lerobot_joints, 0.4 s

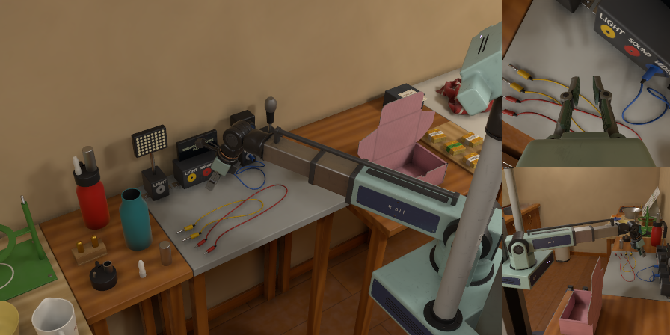R joints -26 92 96 135 5 -68 -13, 742 363 78, 32 24 -91, 62 -79 1, 23. Torso joints 654. Base. Camera -533 1011 1248, 67 -42 -61, -53 -85 0
{"j1.pos": -26.4, "j2.pos": 91.9, "j3.pos": 96.3, "j4.pos": 135.0, "j5.pos": 4.7, "j6.pos": -68.4, "j7.pos": -12.7, "grip.pos": 24, "t1.pos": 653.9, "forward.pos": 0.0, "left.pos": 0.0, "turn_left.pos": 0.0}

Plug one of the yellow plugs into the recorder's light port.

{"j1.pos": -30.2, "j2.pos": 90.9, "j3.pos": 106.7, "j4.pos": 144.5, "j5.pos": 17.1, "j6.pos": -73.8, "j7.pos": -45.8, "grip.pos": 24, "t1.pos": 653.9, "forward.pos": 0.0, "left.pos": -0.2, "turn_left.pos": 0.0}
